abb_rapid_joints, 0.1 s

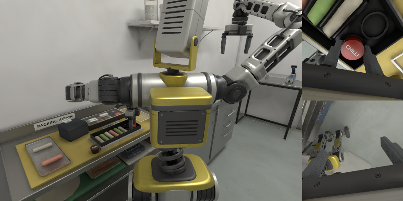R joints 7 136 20 92 -39 109 -163, 301 -356 481, 0 0 -100, 0 -100 0, 110. L joints 71 49 -91 118 -109 83 144, 362 171 40, 0 0 -100, 96 -28 0, 44. Torso joints 458. Base. Camera -533 111 537, 94 -6 -35, -6 -100 0
T_ROB_R: MoveAbsJ [7.1,136.4,20.1,92.4,-39.3,108.7,-163.0], vmax, fine, tool0;
T_ROB_R: g_MoveTo 110.0;
T_ROB_L: MoveAbsJ [70.8,48.6,-90.8,117.9,-108.6,82.8,144.1], vmax, fine, tool0;
T_ROB_L: g_MoveTo 44.0;
Set_torso [458.0];
Set_base [0.0,0.0,0.0];

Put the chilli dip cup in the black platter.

T_ROB_L: MoveAbsJ [70.9,48.7,-90.7,118.0,-108.4,82.9,144.2], vmax, fine, tool0;
T_ROB_L: g_MoveTo 46.0;
